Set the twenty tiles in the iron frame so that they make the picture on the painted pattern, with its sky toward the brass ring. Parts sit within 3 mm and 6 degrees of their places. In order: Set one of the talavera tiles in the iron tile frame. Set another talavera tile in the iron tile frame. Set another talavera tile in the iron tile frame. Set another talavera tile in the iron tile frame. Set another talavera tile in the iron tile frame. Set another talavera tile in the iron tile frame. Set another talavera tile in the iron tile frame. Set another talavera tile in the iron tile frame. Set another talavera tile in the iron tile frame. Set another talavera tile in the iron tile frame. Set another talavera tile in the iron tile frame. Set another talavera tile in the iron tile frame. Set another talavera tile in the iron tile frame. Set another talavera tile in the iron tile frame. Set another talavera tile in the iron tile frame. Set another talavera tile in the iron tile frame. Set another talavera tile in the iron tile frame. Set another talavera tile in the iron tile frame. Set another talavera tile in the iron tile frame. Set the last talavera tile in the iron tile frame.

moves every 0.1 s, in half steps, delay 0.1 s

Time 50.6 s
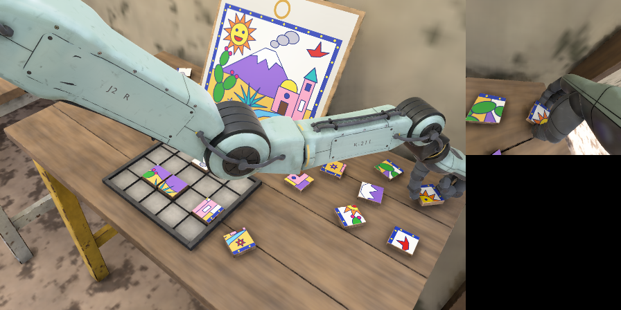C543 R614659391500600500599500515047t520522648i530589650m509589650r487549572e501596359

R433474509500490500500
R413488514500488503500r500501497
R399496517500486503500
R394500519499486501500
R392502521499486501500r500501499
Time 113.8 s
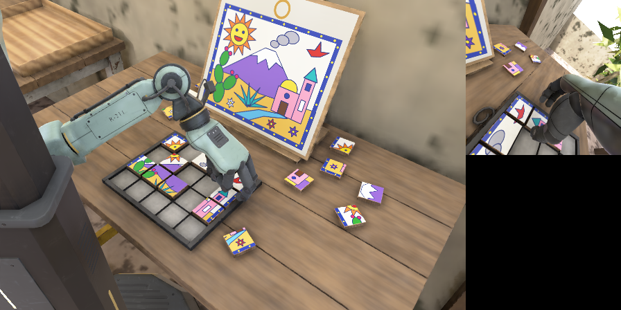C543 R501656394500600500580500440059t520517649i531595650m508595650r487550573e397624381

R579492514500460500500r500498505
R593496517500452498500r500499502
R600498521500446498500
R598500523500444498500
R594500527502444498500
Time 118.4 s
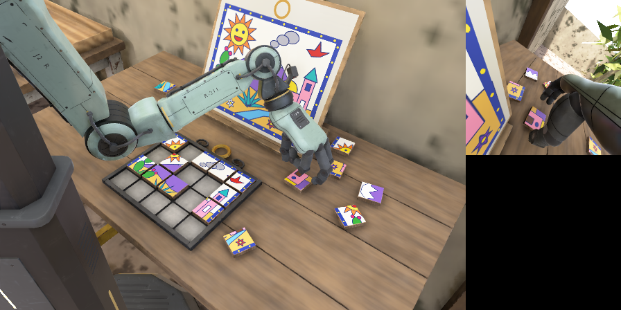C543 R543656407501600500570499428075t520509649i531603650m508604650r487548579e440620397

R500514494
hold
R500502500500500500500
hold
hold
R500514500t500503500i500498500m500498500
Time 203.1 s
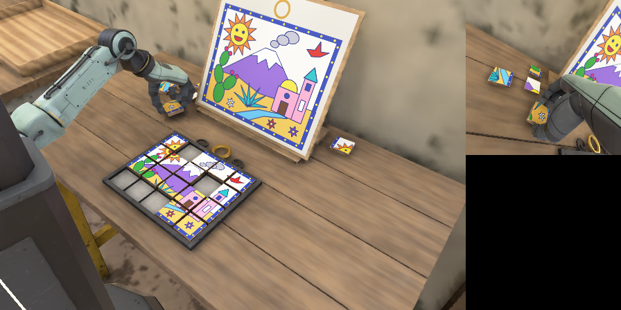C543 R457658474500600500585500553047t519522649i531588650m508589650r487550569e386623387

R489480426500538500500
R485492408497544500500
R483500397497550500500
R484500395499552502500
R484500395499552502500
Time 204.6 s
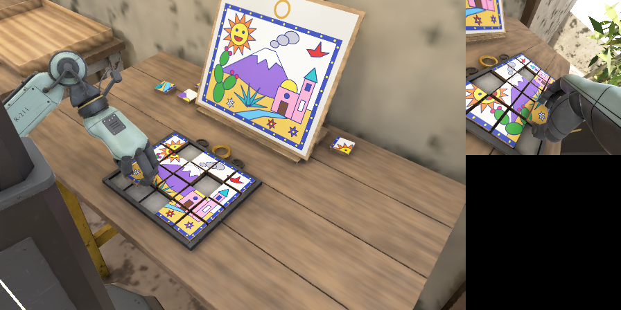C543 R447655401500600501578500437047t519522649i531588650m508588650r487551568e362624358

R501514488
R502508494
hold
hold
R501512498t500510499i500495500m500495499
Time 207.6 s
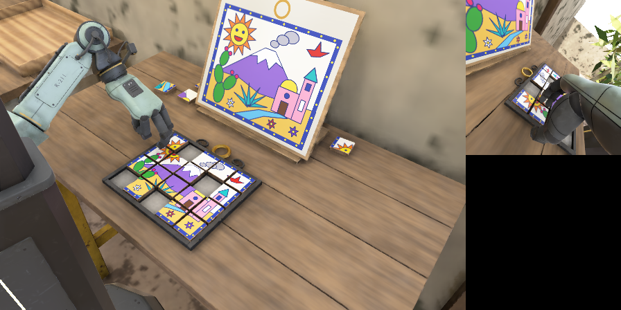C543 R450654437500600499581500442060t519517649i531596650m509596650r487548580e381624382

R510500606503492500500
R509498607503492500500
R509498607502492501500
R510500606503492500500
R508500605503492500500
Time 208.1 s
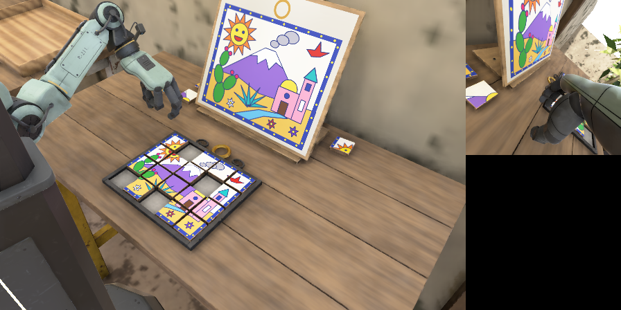C543 R453654467500600499585500448060t519517649i531596650m509596650r487548580e389618404

R507500606503492500500
R509498607503492500500
R510500603502492501500
R510502596502492501500
R509504580503494500500
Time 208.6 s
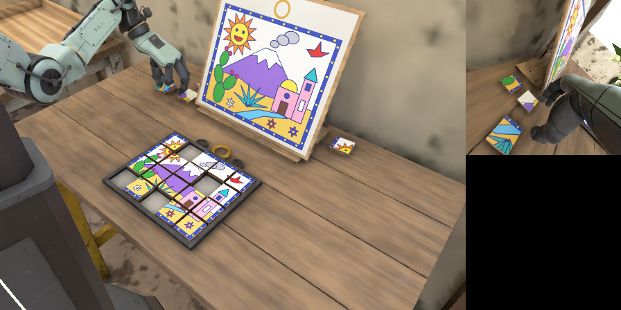C543 R455654496500600499589500454060t519517649i531596650m509596650r487548580e395605427

R509506563503496500500
R508510537503496500500
R506512512
R506514499
R505512494
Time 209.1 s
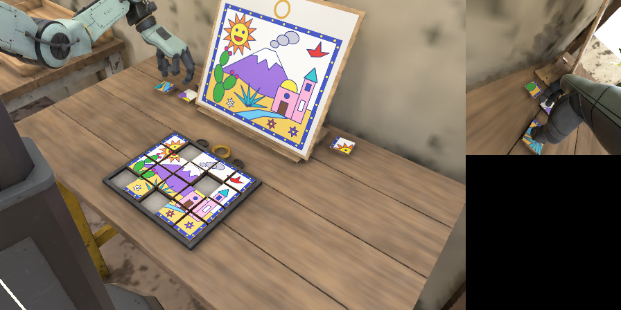C543 R457656511500600499591500458060t519517649i531596650m509596650r487548580e398594439

hold
R501502498
hold
hold
Rt501504500i496506500m497495500
Rt503522500i496512500m496492502
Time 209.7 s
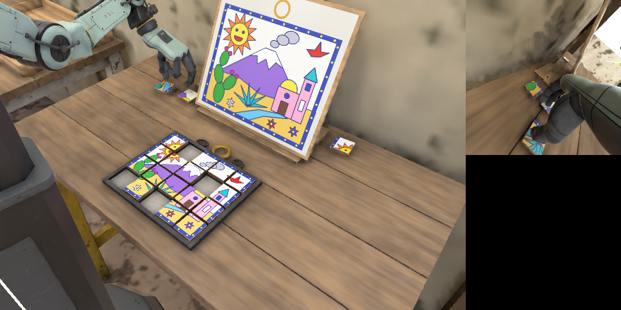C543 R458658510500600500591500458060t519517649i531596650m509596650r487548580e399594438

Rt503526498i497510500m497485496
Rt505536490i499507500m500485495
Rt505536485i500504500m501485494
Rt506533483i500504501m501486494
Rt505526484i500504501m500486493
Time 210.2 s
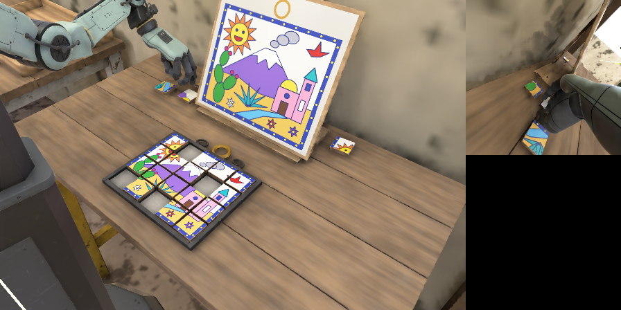C543 R458658510500600500591500458015t525558640i527609650m506577646r487548580e398594438

Rt504521485i500504500m500487492
Ri500506499m501488491
Ri500507499m501488491
Rt501502499m500489491
Ri500504500m500490490
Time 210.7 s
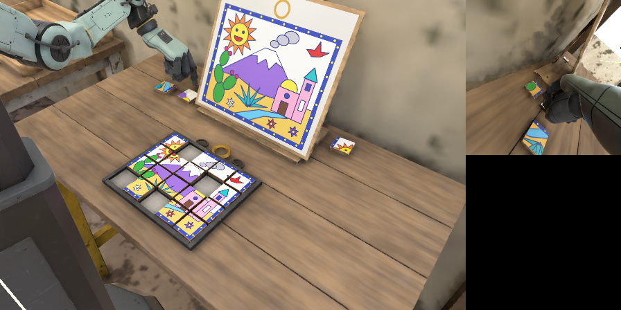C543 R458658510500600500591500458000t531589620i527618650m507555632r487548580e398594438

R500502500i500504499m501490489
R497510500i500506498m501494491
R493516500t500500499i500506498m500497493
R496518499m500499495
R498518499m500500496
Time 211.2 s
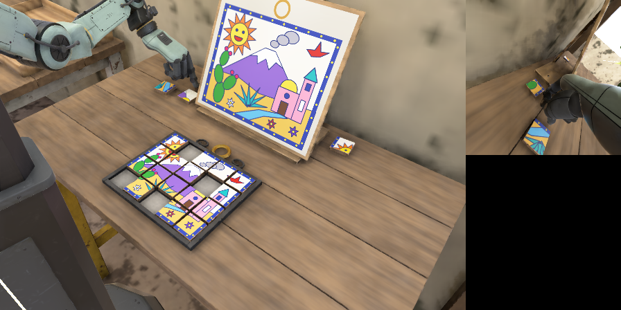C543 R457660510500600500591500458000t532590620i527624650m507542617r487548580e398594439

R500516500t500500499m500500497
R500514500
R500512500
R498510499
R495506496
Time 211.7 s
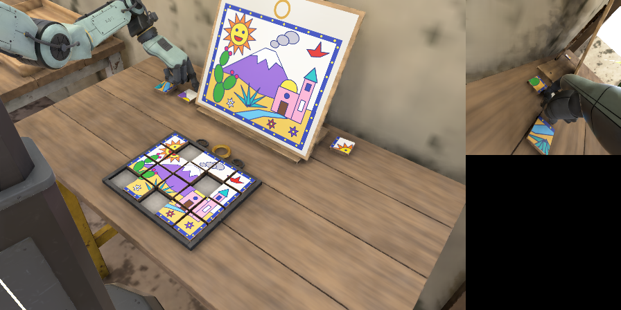C543 R457664510500600500591500458000t532590619i527629648m507541612r487548580e398594439

R493502493
R487500483
R482500477
R479500475
R478500472
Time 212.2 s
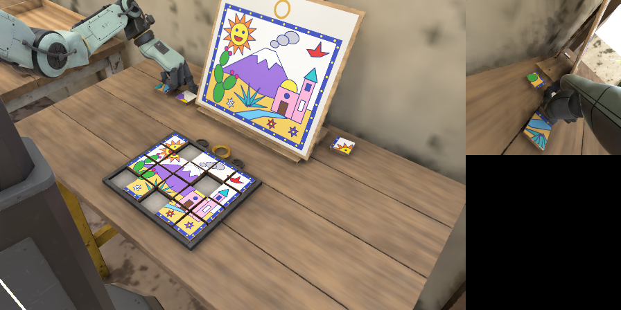C543 R454665507500600500591500458000t532590619i527629648m507541612r487548580e396598435

R477500471
R475500472
R479500475
R482502477
R487502483
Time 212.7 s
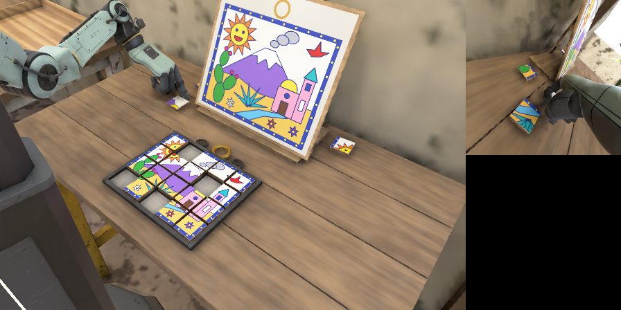C543 R448665499500600500591500458000t532590619i527629648m507541612r487548580e392606426

R493498493
R498494499
R502488504
R504478505
R502472501
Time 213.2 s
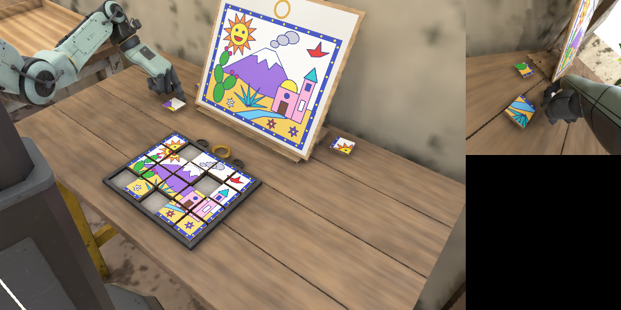C543 R446664498500600500591500458000t532590619i527629648m507541612r487548580e391608425

R500474500
R500482500
R500490500
hold
hold
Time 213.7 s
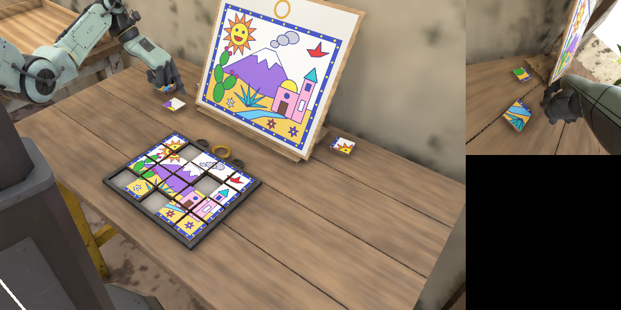C543 R446658498500600500591500458000t532590619i527629648m507541612r487548580e391607425

R509492491500506500500t496479516i503480504m499517521
R520486480500514500500t488430529i504467502m501546535
R535484466500526500500t489434525
R544488456500532500500t493455511
R539494459498528499500t497483502m501515505
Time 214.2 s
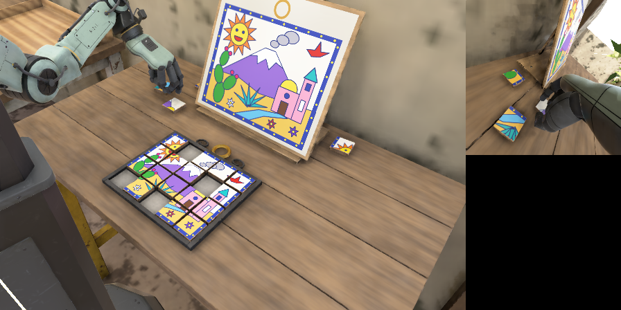C543 R451656493500600500585500448036t522534647i531598650m507580645r487548580e393607425

R527500470498520499500t499493500m500510503
R514506481500510500500
R506512485500504500500t500499500m500502500
R504514488
R503512492
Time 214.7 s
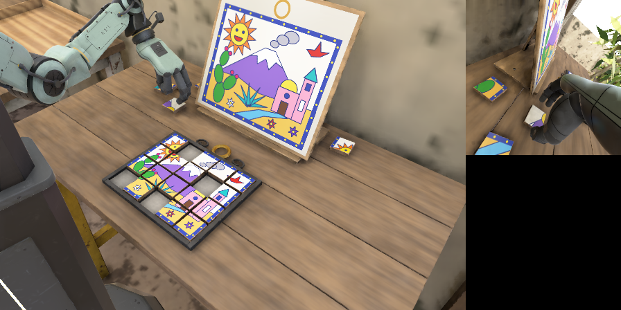C543 R457656486500600500576500435060t520516648i531596650m508596650r487548580e397607424

hold
hold
hold
R500516500500502500500
R499530502
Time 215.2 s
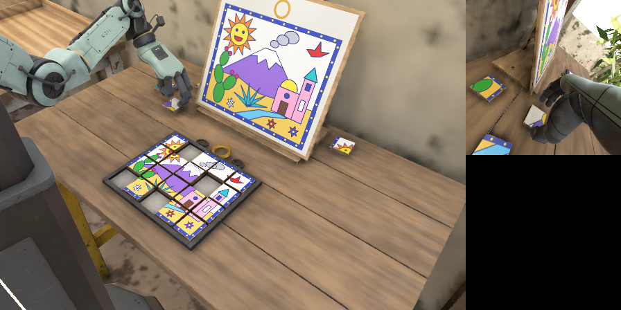C543 R458658485500600500576500435060t520517649i531596650m508596650r487548580e397607423

R500530503
R499524502
R500512500
hold
hold
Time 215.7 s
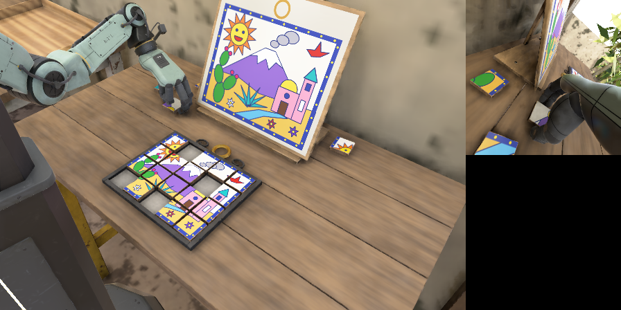C543 R458664485500600500575500434060t520517649i531596650m508596650r487548580e397607423

Rt500502500i499498500m500499500
R500504500t500506500i499495500m500495500
Rt500509500i500492500m500492500
Rt500511500i500490500m500489500
Rt500504499i500499500m500499500
Rt501509498i500499499m500499499r500500497
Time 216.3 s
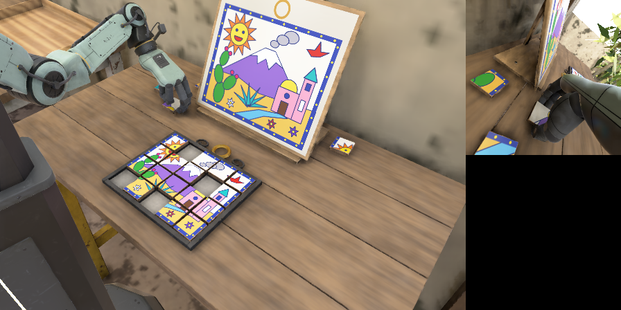C543 R458664485500600501575500434049t519521649i531589650m508589650r487548580e397607423

Rt501514497i499497499m500497498r500500496
Rt501513498
Rt501513499i499494500m500494499r500500496
hold
Rr500500497
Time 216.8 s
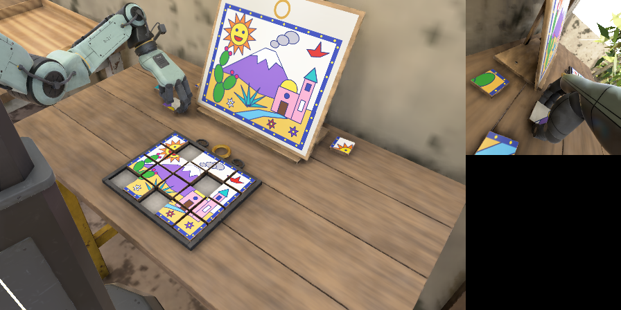C543 R458664485500600501575500434047t520523648i530589650m508589649r487548575e397607423

R500502497r500501497
R500490497
R501474496r500501497
R504462488
R508458476t500512498i500494499r500501498
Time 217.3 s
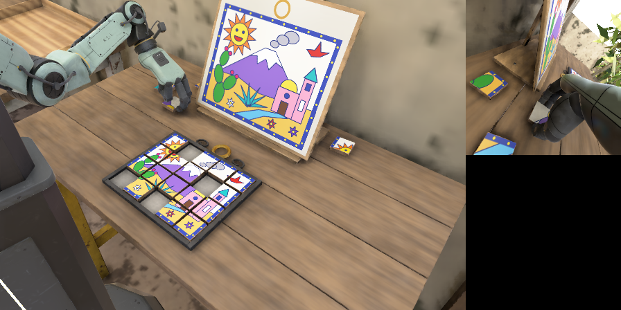C543 R458662485500600500575500434047t520523649i530589650m508589650r487549570e397607423

R514464456
R522476439r500502499
R529488422
R533496410498498499500
R533500403
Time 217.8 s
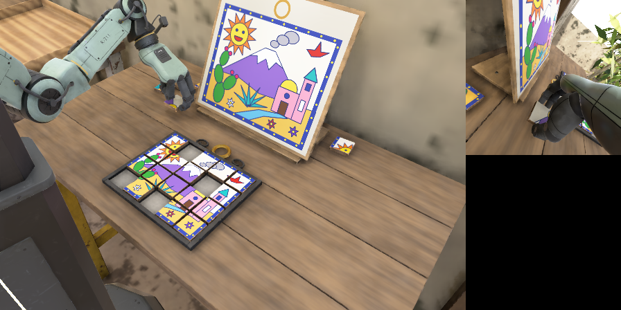C543 R463654471500600501575500434047t519523649i531589650m508589650r487552568e397613413

R533500403
R535500404
R535500404
R533500406497498500500
R532500405
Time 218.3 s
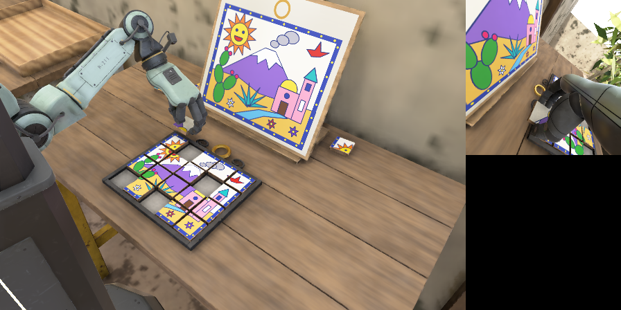C543 R472654444500600501576500435047t519523649i531589650m508589650r487552568e394620396

R533500403
R535500404
R535500404500498497500
R532502407
R527504418498500499500
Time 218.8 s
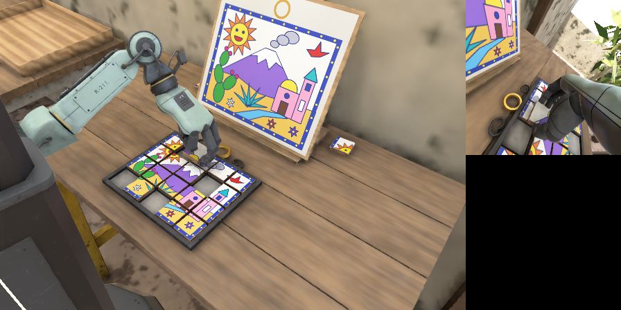C543 R482654418500600500577500436047t519523649i531589650m508589650r487552568e391623383

R522508439
R514512461
R508514476
R505514486
R503512492
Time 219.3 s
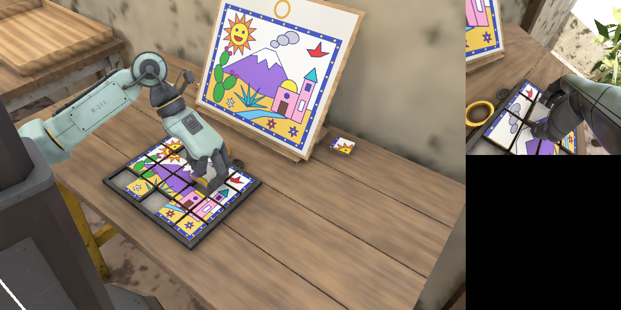C543 R487656402500600500577500437047t519523649i531589650m508589650r487552568e389624378

hold
hold
hold
R498506499t501506499i500497499m500497499
R498510499500502500500t500501500i500499500m500499500
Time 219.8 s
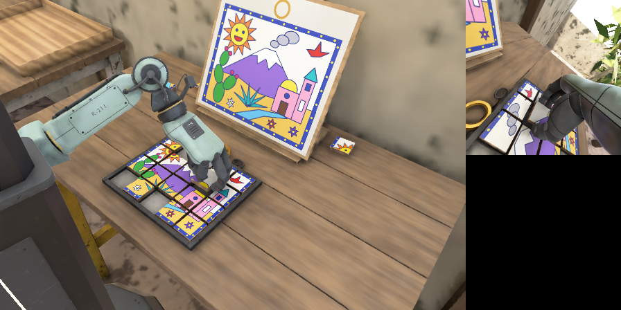C543 R487658401500600500577500436047t519523649i531589650m508589650r487552568e388624378

R500508500t500499500i500501500m500501500
R500504500m500501500
R500504500i500501500m500501500
R500500500t500499500i500502500m500501500
R499488502t500495500i500505500m500505500r500499501
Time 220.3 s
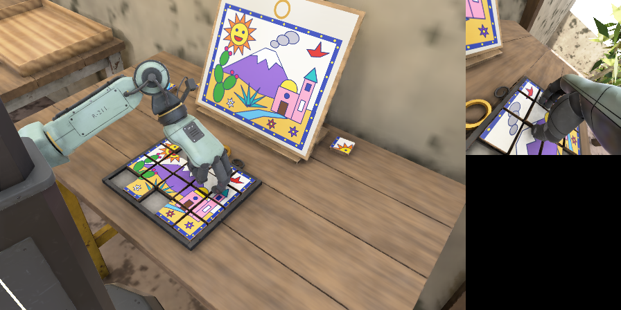C543 R487660401500600500577500436051t519521649i531591650m508591650r487552568e388624378

R498480503t500492500i500508500m500508500r500498505
R495478511500494500500t500491500i500510500m500510500r500499506
R491480523500488500500t500492500i500508500m500508500r500499507
R483484544500480500500r500499506
R476488564502472501500r500499505
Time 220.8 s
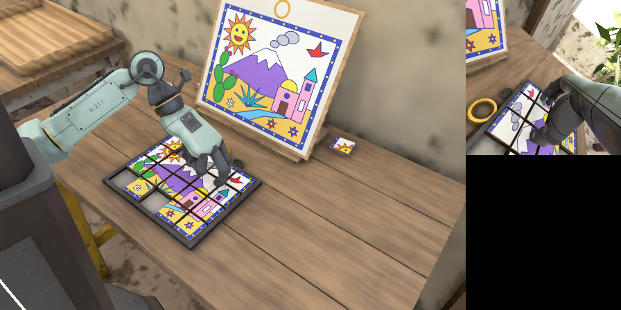C543 R486655405500600500581499441073t519510649i531603650m508602650r487550576e388624378

R468494583502464501500r500499503
R462498594500458500500
R460500600500456500500
R460502600502454501500
R462500601502454501500
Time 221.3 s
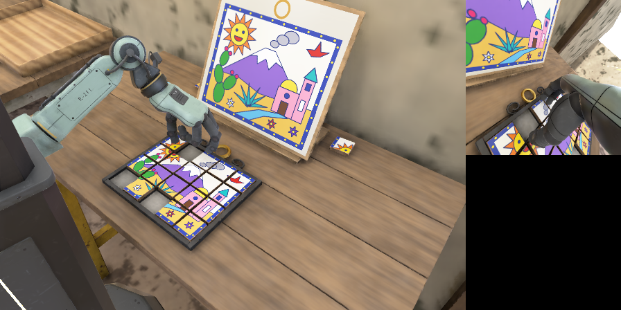C543 R476654430500600499597499474076t519508649i531603650m508603650r487548579e385624379

R462500601502454501500
R461500602502454501500
R461500602502454501500
R462500601504454501500
R462500601504454501500
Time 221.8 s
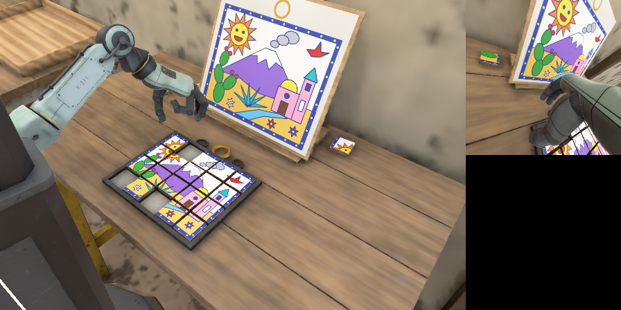C543 R465654458500600498598500518076t519508649i531603650m508603650r487548579e385624384

R460500600502456501500
R462498601502456501500
R462500601502454501500
R462500601502454501500
R461500602503454502500
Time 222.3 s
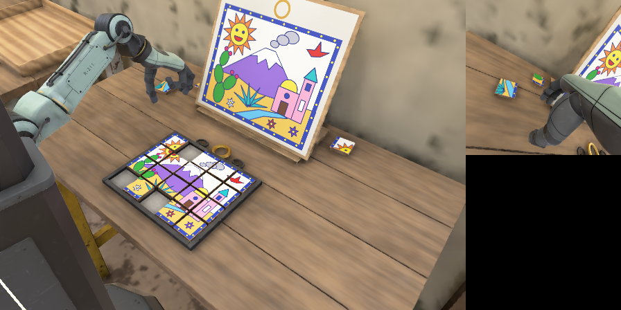C543 R454654485501600498582501558076t519508649i531603650m508603650r487548579e388621393

R463500599503456502500
R473504582503464500500
R484508563503472500500
R494510540503484502500
R503512520503492502500
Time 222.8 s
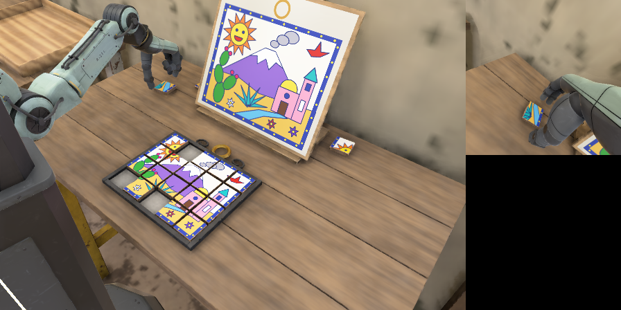C543 R446655508500600499557501582076t519508649i531603650m508603650r487548579e393617406

R509512509
R508512503
hold
hold
hold
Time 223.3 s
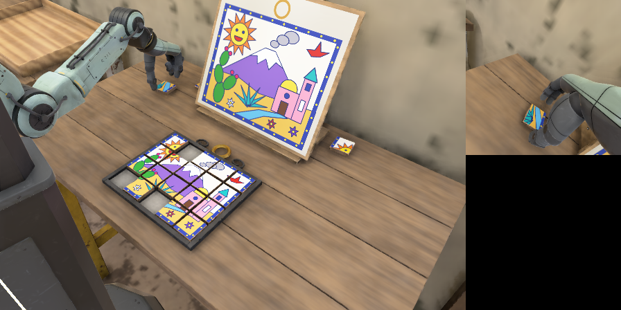C543 R448658510500600500556500583076t519508649i531603650m508603650r487548579e394616408

R500516500t500503500i500497500m500496500
R499530502t500506500i500493500m500493500
R497532500t500509500i500490500m500490500
R498524499t500511500i500490500m500490500
R500512500t500510500i500490500m500489500
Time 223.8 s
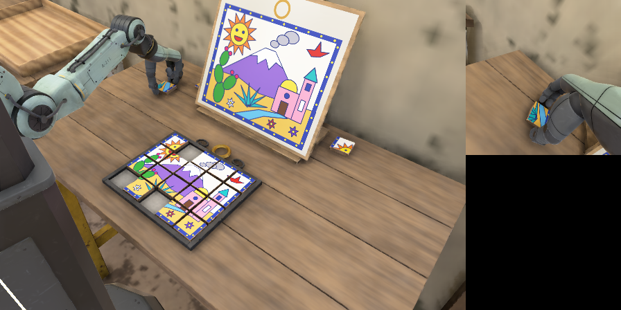C543 R447664510499600500556500583060t519516649i531595650m508595650r487548579e394616407

R500504500t500510500i500495500m500495500
Rt500504500i500494500m500495500
Rt500501499i499498499m500498499
Rt501506499i499496499m500496499r500500498
Rt501512498i499495499m500495498r500500496
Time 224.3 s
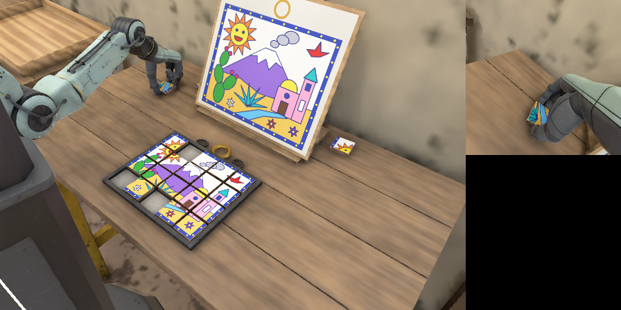C543 R447664510500600500556500583049t519519649i531588650m508588650r487548579e394616407

R500500497t501514498
R500488497t501514498i500494499m499494499r500500496
R501474496500502497500i500493499m499493499r500500497
R501462488501506498500r500500497
R500458476500510500500r500501497
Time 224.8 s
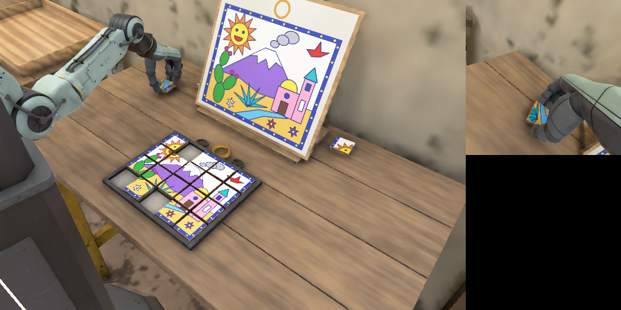C543 R448661509501600500557500582047t519521649i531587650m508587650r487548573e393616407

R504464456500518500500
R506474437499526502500i499493499r500501497
R507488419499534502500
R507496404498538499500r500501498
R509500398498540499500
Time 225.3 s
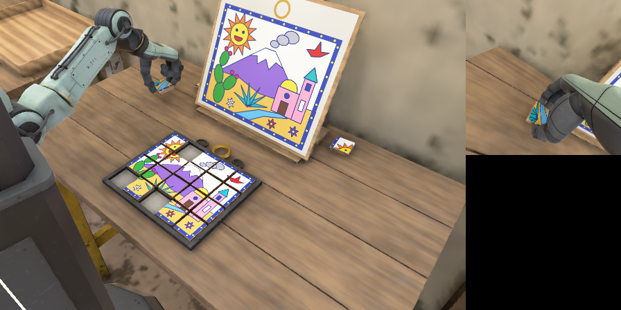C543 R449654492500600501575499567047t519521649i531587650m508587650r487550569e389620398

R509500398497542500500r499502498
R509502398497542500500
R509502398497542500500
R509502398497540500500
R509500398497540500500
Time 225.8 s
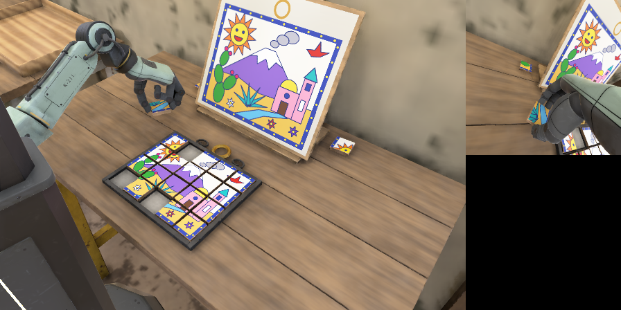C543 R451654464500600501594500533047t519521649i531587650m508587650r486552567e381624382

R506500399498542499500
R509502398498542499500
R509502398497542500500
R509500398497542500500
R508500400497542500500
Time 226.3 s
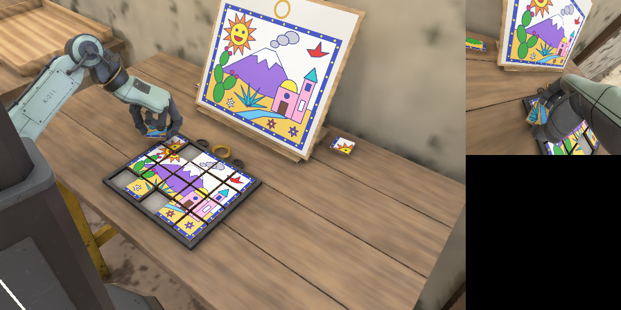C543 R454653437500600501600500494047t519521649i531587650m508587650r486552567e374625370

R509502398497542500500
R509502398497542500500
R509500398498542499500
R508500397498542499500
R508502400497540500500t499513498m500493498
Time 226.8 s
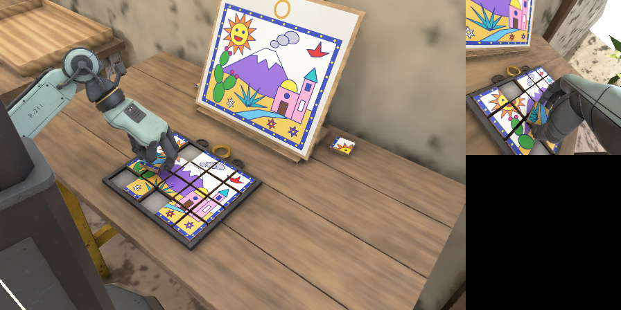C543 R456654409500600501590500456047t519521649i531587650m508587650r486552567e367625363

R508506414497534500500
R506508433497526500500
R506512455497516500500
R504516474
R503514485498502499500
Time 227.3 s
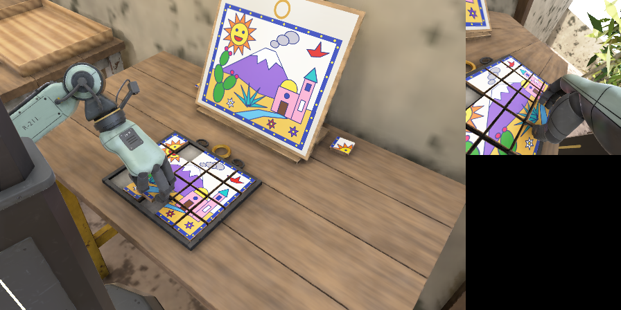C543 R458656390500600501577501436047t518521648i531587650m508587650r486552567e362624363

R501512491
hold
Rt502513499
hold
hold
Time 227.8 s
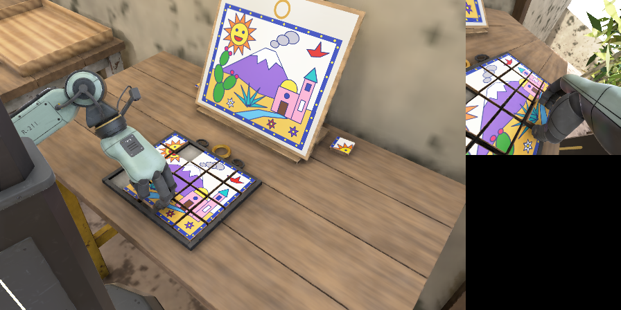C543 R458658389500600500577500436047t518520649i531587650m508587650r486552567e361624362

R500506500500502500500t500507499i500497499m500497499
R503510500500504500500t499500500i500499500m500500501
R503508500t499500500i500501500m500501500
R500506500t500499500
Ri500501500m500501500
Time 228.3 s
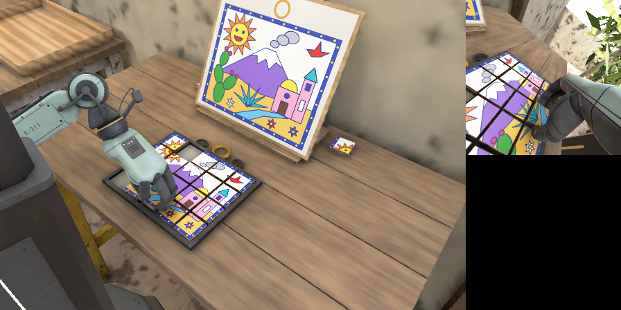C543 R458660389500600500575500434050t518519649i531588650m508588650r486552567e361624362

Rt500499500i500501500m500501500
Rt500496500i500506500m500506500r500499502
Rt501496500i500508500m500508500r500498506
Rt501498500i500506500
Rt501500500r501499507
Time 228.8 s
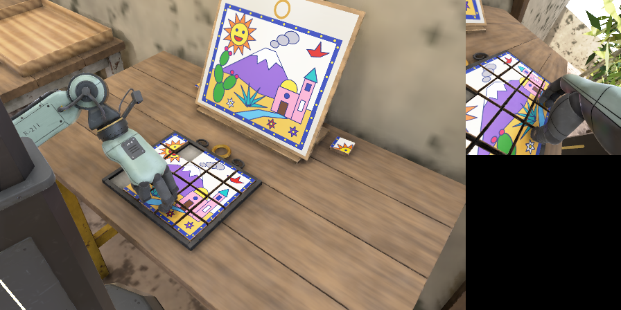C543 R458660389500600500575500434061t519515649i531595650m508595650r486550571e361624362

Rr501499506
Rr500499505
R500498500t500501500m500499500r500499503
R500490500
R498480503r500500501
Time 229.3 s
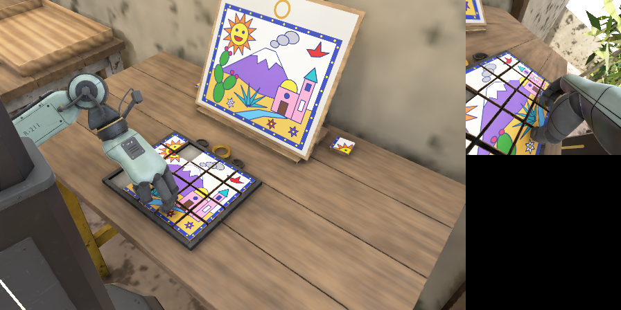C543 R458659389500600500575500434061t519516649i531596650m508596650r487548579e361624362

R495478511500498500500
R489480522500496500500
R476484540500494500500
R467488555500492500500
R462494574500490500500
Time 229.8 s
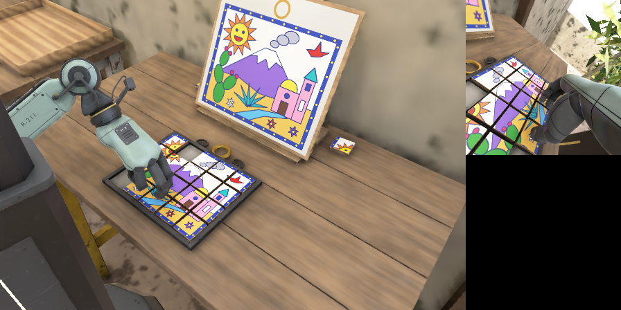C543 R454654395501600500578499437060t519516649i531596650m508596650r486549580e362624362

R459498588500488503500
R459502594500486503500
R464502595502484501500
R467502597502486501500
R472500598500486503500
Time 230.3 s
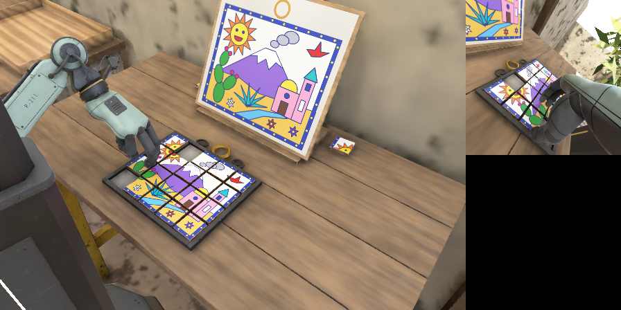C543 R444654420502600499585498447060t519516649i531596650m508596650r486549580e369625364

R478500600502486504500
R485500603502486504500
R491500605502486501500
R497500604502488501500
R502500603502488501500
